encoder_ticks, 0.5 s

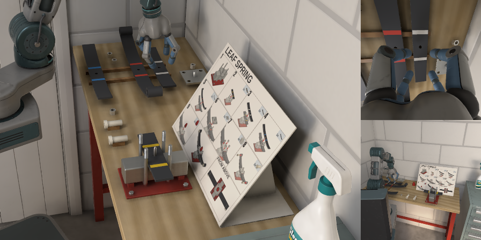R joints -22 32 16 109 1 46 55, 614 -15 75, 17 -4 -99, 41 -91 11, 68, tips 0 -43 157, 43 0 158, 0 43 158, -42 0 157. Torso joints 571. Base. Camera -318 -1331 913, 51 65 -56, 80 -59 5
1803,2409,2228,3284,2058,2568,2669,68,0,-43,157,43,0,158,0,43,158,-42,0,157,571,0,0,2048

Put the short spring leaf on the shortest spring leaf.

1848,2360,2363,3139,2039,2696,2688,68,0,-43,157,43,0,158,0,43,158,-42,0,157,571,0,0,2048
